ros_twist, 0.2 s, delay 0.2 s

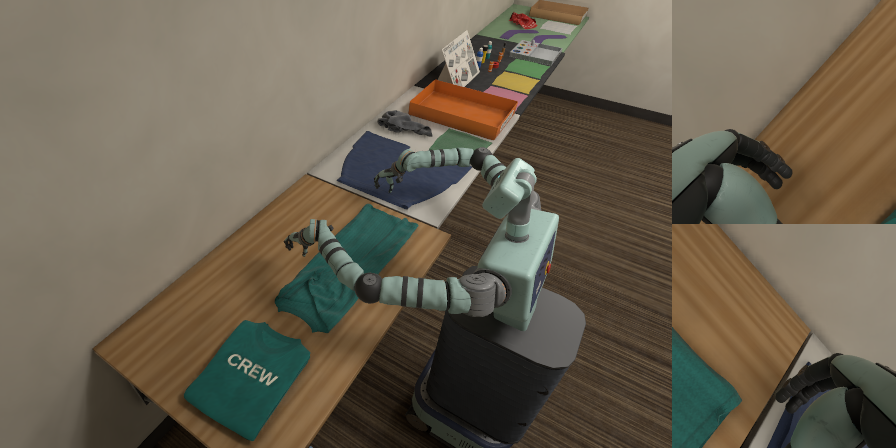R 661 -258 129, 0 0 -100, 100 1 0, 48, tips 12 9 105, 18 69 105, 3 70 105. L 743 251 130, 7 0 -100, -100 -1 -7, 48, tips 12 -9 104, 18 -69 105, 4 -70 105. Base. Camera -6 1092 1302, 41 -60 -68, -83 -56 0

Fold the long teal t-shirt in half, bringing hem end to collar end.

right_twist: {linear: {x: 0.000, y: -0.002, z: -0.001}, angular: {x: 0.00, y: 0.00, z: 0.00}}
right_gripper: {position: 0.048}
right_thumb: {thumb_x: 0.000, thumb_y: 0.000, thumb_z: 0.000}
right_index: {index_x: 0.000, index_y: 0.000, index_z: 0.000}
right_middle: {middle_x: 0.000, middle_y: 0.000, middle_z: 0.000}
left_twist: {linear: {x: 0.001, y: -0.002, z: 0.000}, angular: {x: 0.00, y: 0.00, z: 0.00}}
left_gripper: {position: 0.048}
left_thumb: {thumb_x: 0.000, thumb_y: 0.000, thumb_z: 0.000}
left_index: {index_x: 0.000, index_y: 0.000, index_z: 0.000}
left_middle: {middle_x: 0.000, middle_y: 0.000, middle_z: 0.000}
cmd_vel: {linear: {x: 0.161, y: -0.045}, angular: {z: 0.00}}
